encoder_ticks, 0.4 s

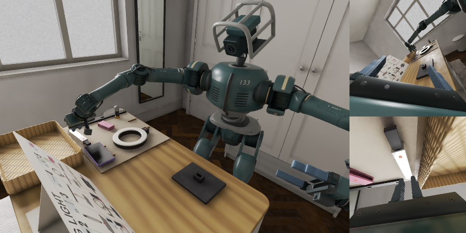R joints 101 36 -122 44 -105 88 -74, 590 -528 863, -8 -64 -76, 99 -12 1, 18. L joints 87 70 -105 76 15 82 -162, 483 300 966, 10 -98 16, -59 -18 -79, 110. Torso joints 259. Base. Camera 1015 248 1334, -76 -46 -45, -54 84 4
3193,2454,660,2553,858,3050,1202,18,3036,2840,856,2907,2223,2984,203,110,259,0,0,2048

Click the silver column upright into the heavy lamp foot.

3173,2450,660,2549,857,3037,1213,44,3036,2839,856,2907,2223,2984,203,110,259,0,0,2048
